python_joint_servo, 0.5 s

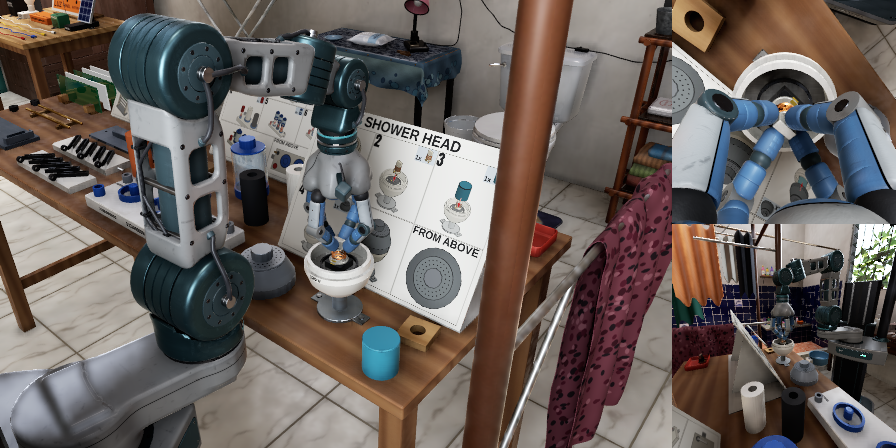R joints 41 -15 -4 118 0 66 -87, 447 -239 923, 0 0 -100, 48 87 0, 21, tips 0 -20 156, 15 0 154, 0 20 157, -13 0 154. Torso joints 494. Base. Camera -381 -410 1446, 84 18 -51, 20 -98 -2
arm.servo_j([0.719, -0.264, -0.072, 2.068, 0.005, 1.148, -1.525])
arm.gripper.move(0.021)
arm.move_thumb(0.000, -0.020, 0.156)
arm.move_index(0.015, 0.000, 0.154)
arm.move_middle(0.000, 0.020, 0.157)
arm.move_ring(-0.013, 0.000, 0.154)
torso.move(0.494)
base.move(0.000, 0.000, 0.000)

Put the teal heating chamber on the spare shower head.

arm.servo_j([0.830, -0.249, -0.187, 2.041, 0.009, 1.290, -1.655])
arm.gripper.move(0.097)
arm.move_thumb(0.000, -0.058, 0.158)
arm.move_index(0.057, 0.000, 0.157)
arm.move_middle(0.000, 0.058, 0.158)
arm.move_ring(-0.057, 0.000, 0.158)
